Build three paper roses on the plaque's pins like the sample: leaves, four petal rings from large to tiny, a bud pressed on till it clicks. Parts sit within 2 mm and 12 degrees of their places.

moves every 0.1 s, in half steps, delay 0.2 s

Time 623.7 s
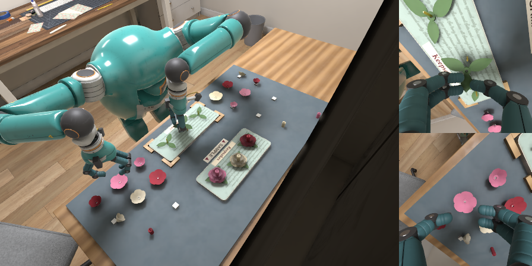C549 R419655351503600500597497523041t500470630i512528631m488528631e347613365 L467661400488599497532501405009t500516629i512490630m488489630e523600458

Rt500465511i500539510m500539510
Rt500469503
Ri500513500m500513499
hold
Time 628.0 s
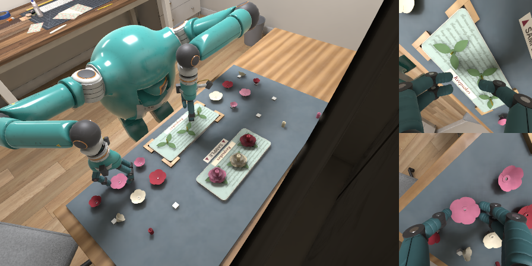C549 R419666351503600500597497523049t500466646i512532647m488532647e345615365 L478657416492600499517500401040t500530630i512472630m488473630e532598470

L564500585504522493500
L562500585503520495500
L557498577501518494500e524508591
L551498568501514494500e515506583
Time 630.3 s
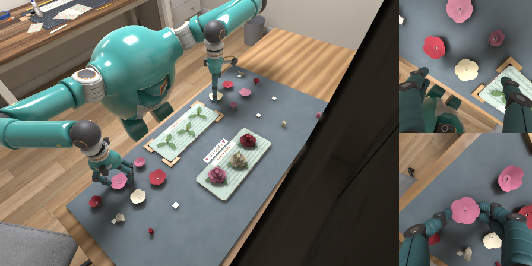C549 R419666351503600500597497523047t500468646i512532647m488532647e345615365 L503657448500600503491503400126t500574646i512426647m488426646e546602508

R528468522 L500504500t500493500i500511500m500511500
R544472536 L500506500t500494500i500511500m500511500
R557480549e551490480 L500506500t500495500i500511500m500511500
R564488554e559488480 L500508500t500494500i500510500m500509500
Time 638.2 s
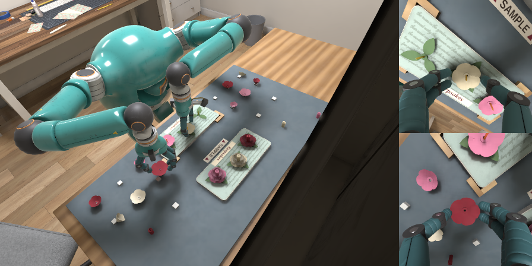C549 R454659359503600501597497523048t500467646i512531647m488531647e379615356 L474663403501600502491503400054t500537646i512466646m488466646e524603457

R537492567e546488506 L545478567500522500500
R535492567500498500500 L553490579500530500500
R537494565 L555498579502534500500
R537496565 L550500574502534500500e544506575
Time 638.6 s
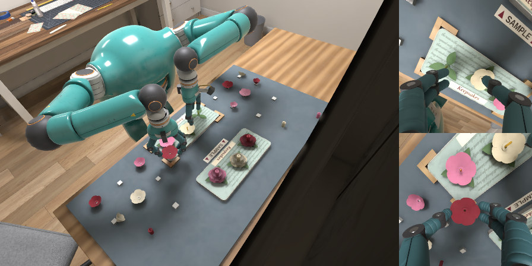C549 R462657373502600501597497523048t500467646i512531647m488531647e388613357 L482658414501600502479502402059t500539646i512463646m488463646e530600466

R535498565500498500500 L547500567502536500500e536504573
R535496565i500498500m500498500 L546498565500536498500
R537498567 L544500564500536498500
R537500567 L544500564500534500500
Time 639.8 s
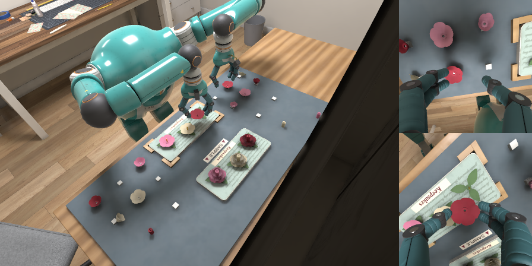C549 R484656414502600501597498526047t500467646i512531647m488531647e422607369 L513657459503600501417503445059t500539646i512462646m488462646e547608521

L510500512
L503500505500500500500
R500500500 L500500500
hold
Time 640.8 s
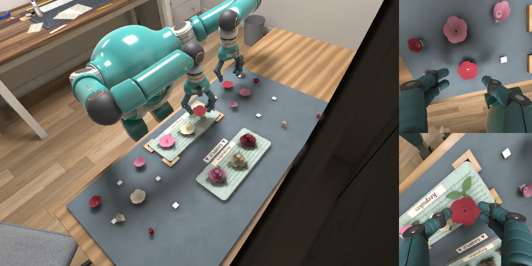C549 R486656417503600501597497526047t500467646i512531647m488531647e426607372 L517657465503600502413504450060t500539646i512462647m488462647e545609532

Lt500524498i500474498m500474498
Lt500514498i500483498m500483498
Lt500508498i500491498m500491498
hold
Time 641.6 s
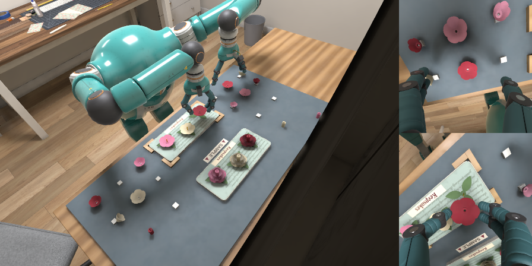C549 R486656417503600500597497526047t500467646i512531647m488531647e426607372 L517657465503600502413504450126t500575646i512426647m488426647e545609532

R494506521 L500504500t500493499i500510499m500510499
R494508519 L500506500t500494499i500510499m500510499
R495508515 L500508500t500494500i500511500m500511500
R498508510 L500508500t500494500i500512500m500512500
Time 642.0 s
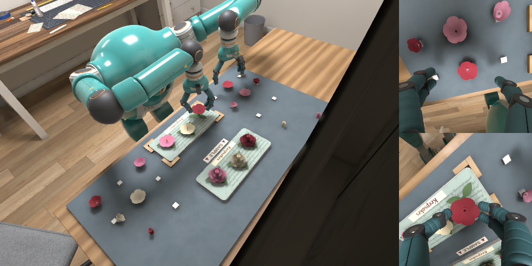C549 R485656420503600500597497526047t500467646i512531647m488531647e427607372 L517657465503600502413504450106t500562646i512439647m488439647e545610532

R499508504 L500508500t500493500i500512497m500512497
R500510502 L500510500t500493500i500512494m500512494
R500510500 L500510500t500492500i500506497m500506497
R500512500 L500510500t500492499i500505495m500505495
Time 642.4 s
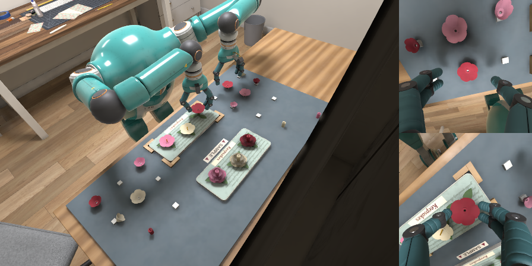C549 R484658423503600500597497526047t500467646i512531647m488531647e428607373 L517659465503600502413504450085t500555646i512453646m488453646e545610532

R500512500 L500510500t500491495i500502496
R500508500 L500510500t500492493i500501498m500501498
L500508500t500500501i500502498m500502498
Lt500500499i500500499m500500499
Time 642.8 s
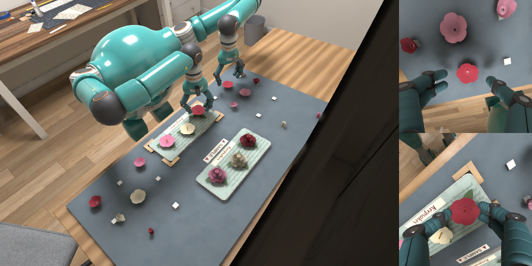C549 R484661423503600500597497526047t500467646i512531647m488531647e428609372 L517661465503600502413504450066t500545645i512462640m488462640e546611532

L500504500t500498499i500501500m500500499
R500500500 Lt500496498m500500501
L500502500t500498497i500499500m500499500
hold
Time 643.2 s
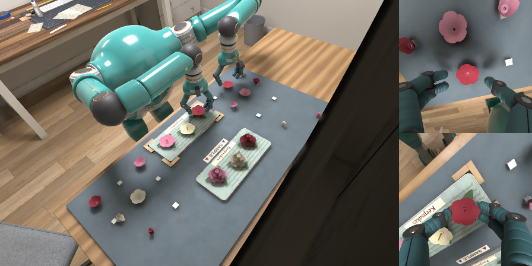C549 R484661423503600500597497526047t500467646i512531647m488531647e428609372 L517663465503600502413504450062t500542642i512463639m488463639e546611532

hold
R500508500t500501500m500499500 L498514500t500497494i500505493m500504493
R500514500t500501500i500499500m500499500 L498526500t500496493m500505493
R500512500t500498500i500502500m500502500 L498532500t500496494i500505493m500505493
R500502500t500497500i500503500m500503500 L498528500t500497496i500504496m500505496
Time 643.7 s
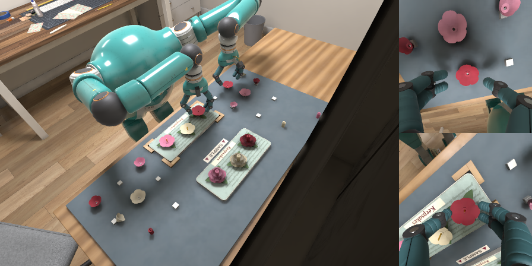C549 R484661423503600500597497526047t500467646i512531647m488531647e428609372 L517663465503600502413503450060t500540639i512462639m488462639e546611532

R498488498t500495500i500505500m500505500 L500520500500502500500i500504498m500505498
R496474491t500495500i500506500m500506500 L500510500t500498498i500504500
R481468465500498500500t500497500e466482485 Lt500498498i500505500m500505500
R466468438e443486470 Lt500497499i500505500m500505500
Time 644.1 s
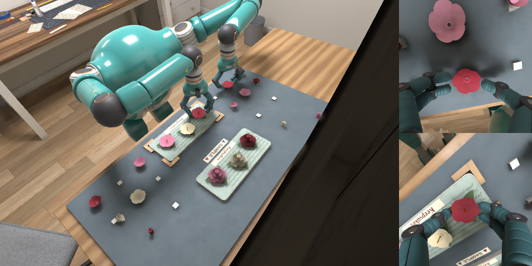C549 R484662423503600500597497526052t500464646i512533647m488533647e428610372 L517670465503600502413504450047t500534631i512470630m488470631e546613532

R455480415502496500500e425500458 Lt500496500i500505500m500505500
R449494403502492500500 Li500505500m500505500
R448500399500490500500 Lt500498500i500501500m500501500
R447500401500490502500 Lt500497499
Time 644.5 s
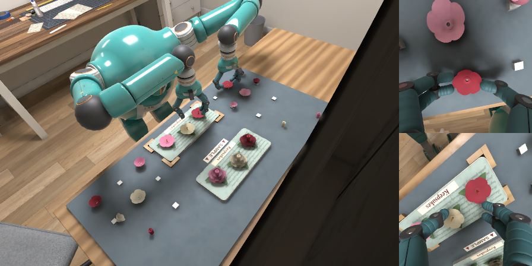C549 R478656411503600501596497528059t500461646i512537647m488538647e417607366 L517670465503600502413503451040t500532630i512475631m488475631e546613532

R447498401500490502500
R448498399500490500500e414510480
R446498399500490500500e415508486 Li500501499
R445500401500490500500e424508492
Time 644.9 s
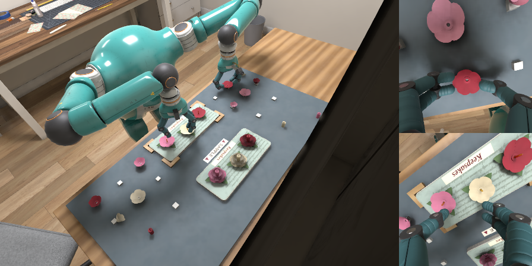C549 R466656389503600502594497535059t500461646i512538647m488538647e398612358 L517670465503600502413503451038t500530630i512475631m488475631e546613532

R447500401500490502500
R448498399498490502500
R448500399498490500500
R447500403500490500500
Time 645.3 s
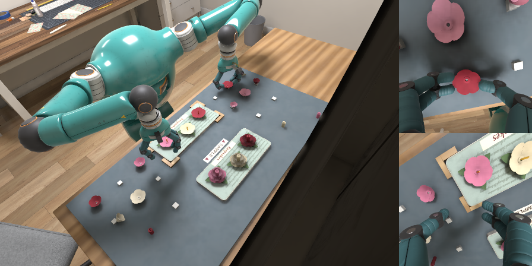C549 R455656367503600502591496542059t500461646i512538647m488538647e381614356 L517670465503600502413503451038t500530629i512475631m488475631e546613532

R450500408500492500500
R456498417500494500500
R468498440e481498504
R481500463498498502500e489494504
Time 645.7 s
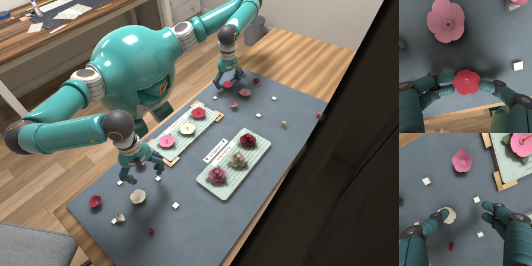C549 R443655346503600502588496548059t500461646i512538647m488538647e370616357 L517670465503600502413503451038t500530629i512475630m488475631e546613532

R491500484
Lt500498500i500502500m500502499
hold
hold
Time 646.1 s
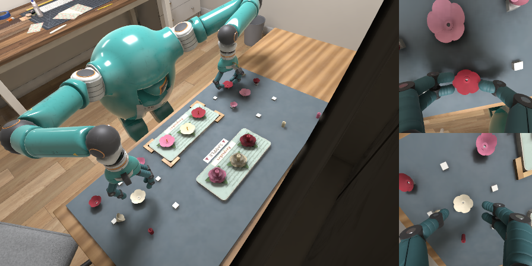C549 R438655337503600502587496550059t500461646i512538647m488538647e368616357 L517670465503600502413503451038t500529629i512475630m488475631e546613532

Rt500498500i500502500m500502500
Rt500489502i500511502m500511502
Rt500477502i500523502m500520502
Rt500472501i500527501m500530500
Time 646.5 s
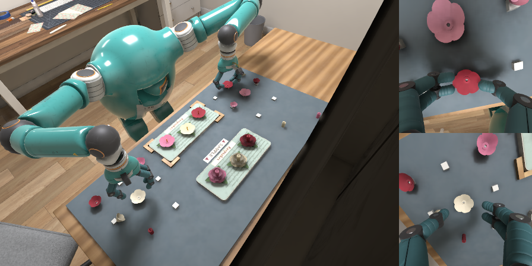C549 R438655337503600502587497549060t500461646i512538647m488538647e368616357 L517670465503600502413503451037t500529630i512475631m488475630e546613532

Rt500476499i500526498m500527498
Ri500517497
Rt500490497i500509498
Rt500495498
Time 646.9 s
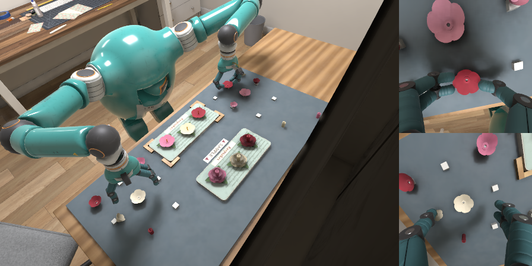C549 R438655337503600502587497549115t500433648i512565649m488566648e368616357 L517670465503600502413503451037t500529630i512475631m488475630e546613532

Rt500497499
Rt500511500i500491500m500492500 L500498500
Rt500513500i500488500m500488500 L498490500
R500502498t500512500i500488500m500489500 L493480492
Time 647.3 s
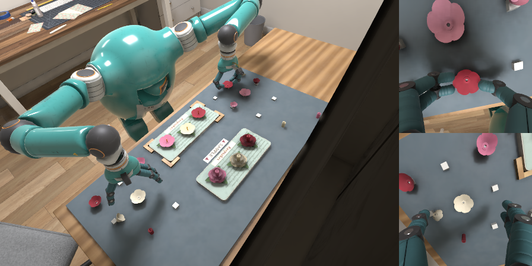C549 R438655337503600502587497549126t500425645i512574646m488574647e368616357 L517670465503600502413503451037t500529630i512475631m488475630e546613532

R500504498t500508499i500489499m500490499 L487470485500498500500m500502500
R500506500t500506500i500489500m500489500 L475468472500494500500i500502499e505482456
R500506500t500506500i500488500m500489500 L460472457500490500500m500501500
R500506500t500506500i500488500m500488500 L450480445500488500500t500498500m500501500
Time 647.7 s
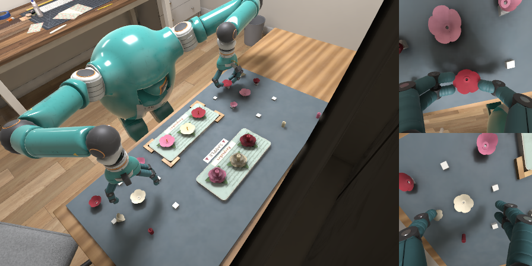C549 R438656337503600502587497549105t500439646i512560647m488561647e368616357 L515666463503600502413504450036t500529630i512476631m488476630e547612529

R500510500t500507500i500488496m500489498 L447486440500484500500
R500510500t500507500i500489492m500489493 L447488440500482500500
R498510500t500508500i500494494m500495497 L445488441500480502500e488480412
R498510500t500508498i500497496m500495494 L445488441500480502500e481478414
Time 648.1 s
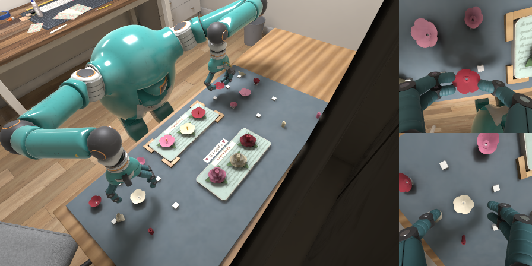C549 R438657337503600502587497549086t500445646i512547647m488549647e368616357 L507662454503600502417504444035t500528630i512476630m488477630e548608511

R500510500t500509494i500499498 L447488440500480500500e477480415
R500510500t500505496i500499499m500499499 L447490440500482500500e474484419
R500510500t500500502i500498499m500498498 L448494444500484500500e471484426
R500506500t500499500i500501500m500500499 L455498450498486500500
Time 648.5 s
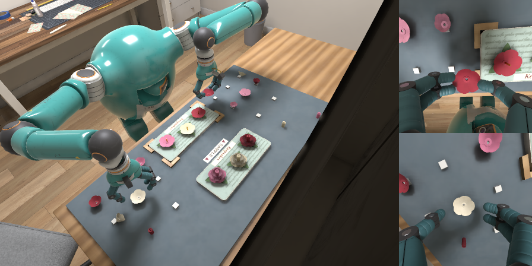C549 R438659337503600502587497549067t500454645i512538640m488539641e367617357 L495659441503600503426504432035t500528630i512476630m488477631e544604492

Rt500503498i500499500m500499500 L462506457498490500500
R500502500t500504498 L472508470500494502500
R500502500t500502497i500501500m500501500 L482508480
Rt500502499i500499500m500499500 L492504490
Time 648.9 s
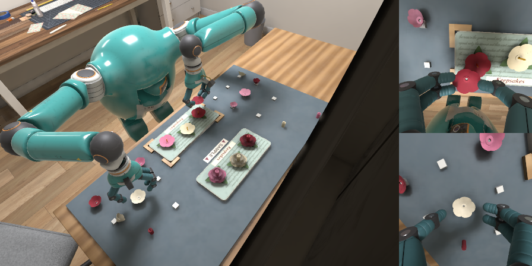C549 R438661337503600502587497549063t500458642i512537639m488538639e367617357 L484659429503600503435504424035t500528630i512476630m488476631e538601477

Rm500499499 L497502495498498500500
Rt500500498i500501500m500500499 L500500500
hold
Rt500499498
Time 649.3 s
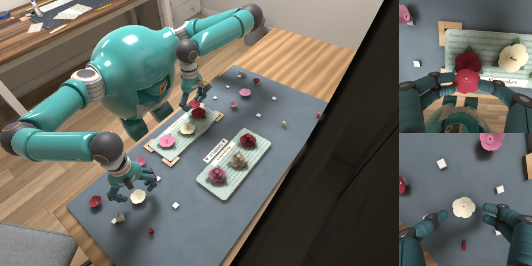C549 R438661337503600502587497549059t500461640i512537639m488538639e367617357 L481660426502600503437503423035t500528630i512476630m488476631e536602474

R500508500t500503494i500496493m500496493 L502500498
R500520500t500505493 L505502495
R500530500i500495493m500495493 L510504492
R500532500i500495497m500495497 L512504490
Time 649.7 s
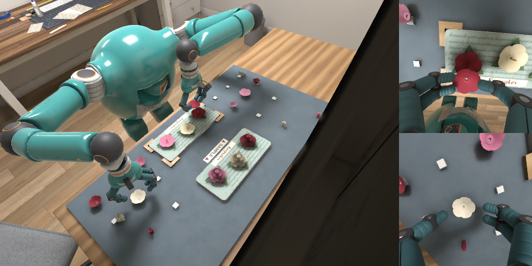C549 R438661337503600502587497549058t500461637i512537638m488537637e367618357 L481660426502600502437503423035t500528630i512476630m488476631e536602474

R500526500t500501498i500495498m500495498 L512504490
R500514500t500501498 L510504490
R500504500t500502499i500495500m500495500 L508506493
Rt500503499i500495500m500495500 L505508497
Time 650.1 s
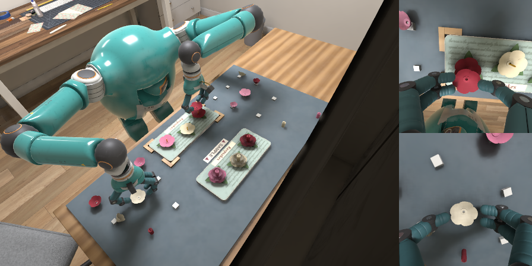C549 R438668337503600502587497549047t500466631i512530631m488530631e366620357 L484660424502600503437503423035t500528630i512476630m488476631e537603474

Rt500504500i500495500 L502508498
Ri500495500m500495500 L500508500
Rt500504500i500495500m500495500 L500510500
Rt500502500i500499500m500499500 L500512500
